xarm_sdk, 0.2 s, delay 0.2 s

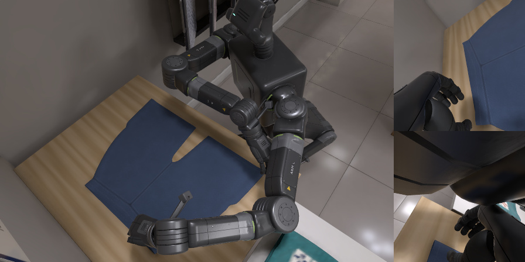R 161 280 262, 0 0 -100, -34 94 0, 36, tips 15 22 124, 21 72 126, 4 72 125, -12 73 122, -28 75 109. L 592 391 309, 0 0 -100, -71 71 0, 36, tips 15 -21 124, 21 -72 125, 4 -72 125, -13 -73 121, -27 -75 109. Base. Camera 493 651 1110, -15 -56 -81, -94 34 -6
right.set_servo_cartesian([161.1, 279.7, 261.5, 179.9, -0.1, -160.3])
right.set_gripper_position(316)
right.move_thumb(15.0, 21.6, 124.4)
right.move_index(21.0, 72.3, 125.6)
right.move_middle(4.2, 72.5, 125.5)
right.move_ring(-12.5, 72.8, 121.5)
right.move_little(-27.8, 74.6, 109.1)
left.set_servo_cartesian([592.0, 391.0, 309.2, -180.0, 0.1, -135.1])
left.set_gripper_position(319)
left.move_thumb(14.9, -21.3, 124.1)
left.move_index(20.7, -72.1, 125.3)
left.move_middle(4.1, -72.4, 125.3)
left.move_ring(-12.5, -73.0, 121.5)
left.move_little(-27.4, -75.1, 109.1)
base.move(0.0, 0.0, 0.0)

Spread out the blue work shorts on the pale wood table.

right.set_servo_cartesian([170.0, 270.9, 237.9, 179.9, -0.1, -160.4])
right.set_gripper_position(317)
right.move_thumb(15.1, 21.5, 124.4)
right.move_index(21.0, 72.6, 125.6)
right.move_ring(-12.6, 73.3, 121.4)
right.move_little(-27.9, 74.8, 109.1)
left.set_servo_cartesian([607.4, 382.8, 269.1, -180.0, 0.0, -135.1])
left.set_gripper_position(317)
left.move_thumb(15.0, -21.0, 124.1)
left.move_index(20.7, -72.2, 125.3)
left.move_middle(4.1, -73.2, 125.3)
left.move_ring(-12.6, -72.5, 121.5)
left.move_little(-27.4, -74.9, 109.1)
base.move(0.1, 0.0, 0.0)
